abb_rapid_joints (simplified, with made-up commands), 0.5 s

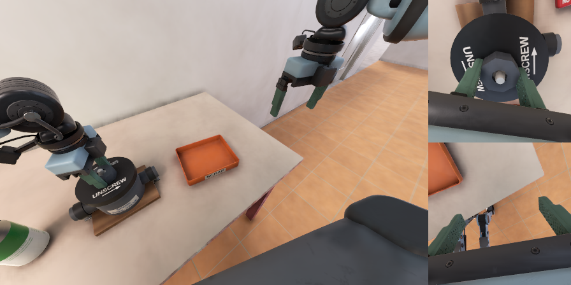R joints 2 129 39 106 123 -84 37, 468 -337 250, 0 0 -100, 0 -100 0, 110. L joints 139 42 -104 108 -78 84 -28, 496 192 133, 0 0 -100, 100 -2 0, 49. Torso joints 340. Base. Camera 212 -25 463, 66 -22 -72, -31 -95 0
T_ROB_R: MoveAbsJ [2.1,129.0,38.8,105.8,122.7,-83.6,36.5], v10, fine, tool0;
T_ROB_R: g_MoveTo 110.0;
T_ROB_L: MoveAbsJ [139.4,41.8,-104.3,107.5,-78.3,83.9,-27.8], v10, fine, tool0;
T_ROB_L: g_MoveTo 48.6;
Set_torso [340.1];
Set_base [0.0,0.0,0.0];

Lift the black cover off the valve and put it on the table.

T_ROB_R: MoveAbsJ [2.0,129.0,38.8,105.8,122.6,-83.5,36.5], v10, fine, tool0;
T_ROB_L: MoveAbsJ [142.0,41.2,-107.7,107.2,-76.3,81.9,33.4], v30, fine, tool0;
T_ROB_L: g_MoveTo 39.1;
